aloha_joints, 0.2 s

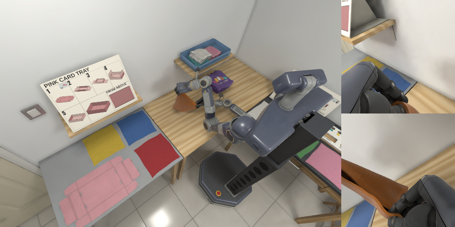R joints -86 14 76 90 51 -37 20, 505 90 150, 15 97 -20, 98 -17 -9, 0, tips 16 39 125, 22 52 126, 3 51 125, -13 46 121, -28 49 109. L joints -15 47 2 95 -40 -99 60, 601 207 313, 45 -5 -89, -45 -88 -17, 0, tips 14 -38 125, 21 -50 126, 4 -50 126, -13 -47 122, -27 -49 110. Torso joints 584. Base. Camera -64 766 1225, 47 -35 -81, -57 -82 2
[-0.258, 0.816, 0.036, 1.665, -0.697, -1.729, 1.046, 0.00, 0.014, -0.038, 0.125, 0.021, -0.050, 0.126, 0.004, -0.050, 0.126, -0.013, -0.047, 0.122, -0.027, -0.049, 0.110, -1.509, 0.245, 1.331, 1.573, 0.882, -0.648, 0.347, 0.00, 0.016, 0.039, 0.125, 0.022, 0.052, 0.126, 0.003, 0.051, 0.125, -0.013, 0.046, 0.121, -0.028, 0.049, 0.109, 0.584, 0.000, 0.000, 0.000]

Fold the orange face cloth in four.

[-0.250, 0.785, 0.052, 1.707, -0.655, -1.732, 1.009, 0.00, 0.017, -0.058, 0.117, 0.020, -0.038, 0.121, 0.004, -0.045, 0.123, -0.013, -0.047, 0.122, -0.027, -0.049, 0.110, -1.332, 0.298, 1.269, 1.656, 0.744, -0.963, 0.399, 0.00, 0.017, 0.060, 0.118, 0.020, 0.040, 0.121, 0.004, 0.046, 0.123, -0.013, 0.046, 0.121, -0.028, 0.049, 0.109, 0.584, 0.000, 0.000, 0.000]
